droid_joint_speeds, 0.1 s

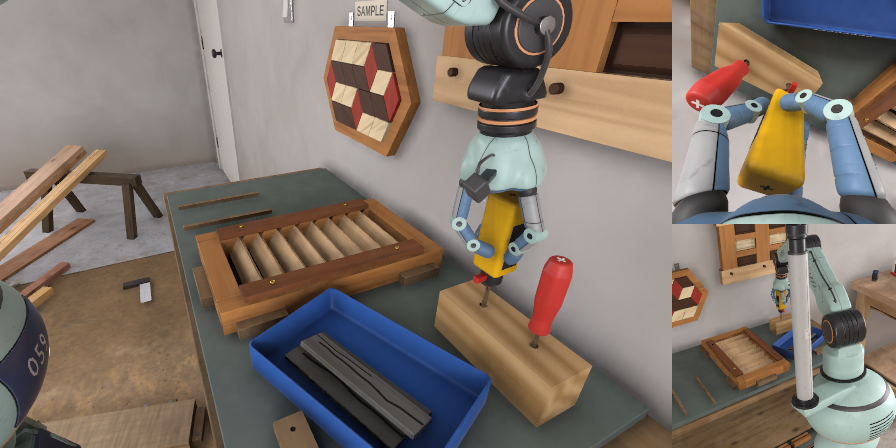R joints 15 49 64 0 55 -102, 637 -183 952, 10 -6 -99, 5 100 -6, 31, tips 0 -26 145, 18 -7 139, -1 26 138. Torso joints 303. Base. Camera 268 -468 1207, 39 79 -47, 90 -44 0

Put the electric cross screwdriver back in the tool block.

[0.00, 0.05, 0.05, 0.00, -0.10, 0.00, 0.89, 0.000, 0.000, 0.000, 0.000, 0.000, 0.000, 0.000, 0.000, 0.000, 0.000, 0.000, 0.000, 0.00]
